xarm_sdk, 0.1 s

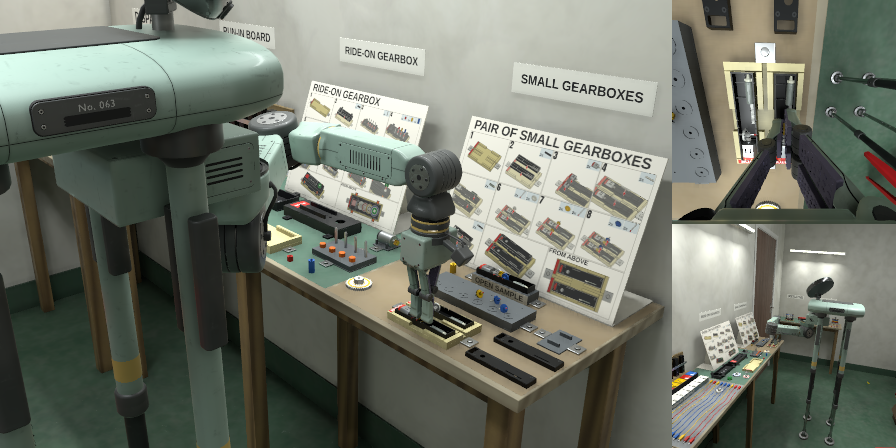R 539 -113 39, -1 1 -100, -100 -2 1, 1. Base. Camera -261 -836 628, 59 71 -37, 77 -64 -1
arm.set_servo_cartesian([539.0, -112.8, 39.4, 179.2, 0.5, -88.8])
arm.set_gripper_position(9)
base.move(0.0, 0.0, 0.0)

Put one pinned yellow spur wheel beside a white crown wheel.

arm.set_servo_cartesian([539.1, -112.7, 39.7, 179.2, 0.5, -88.8])
arm.set_gripper_position(80)
base.move(0.0, -0.2, 0.0)
